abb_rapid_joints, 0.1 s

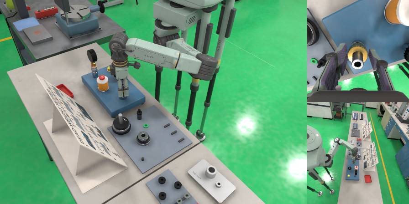R joints -70 100 68 125 68 102 156, 584 35 95, 0 0 -100, -58 -82 0, 48. Torso joints 617. Base. Camera 1191 740 908, -55 -46 -70, -66 75 2
MoveAbsJ [-70.1,100.3,67.8,125.0,68.3,101.6,156.0], vmax, fine, tool0;
g_MoveTo 47.6;
Set_torso [616.7];
Set_base [0.0,0.0,0.0];

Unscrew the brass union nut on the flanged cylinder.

MoveAbsJ [-70.2,100.6,67.9,125.0,68.1,101.3,154.1], vmax, fine, tool0;
g_MoveTo 34.7;
Set_base [-0.2,-0.1,0.0];
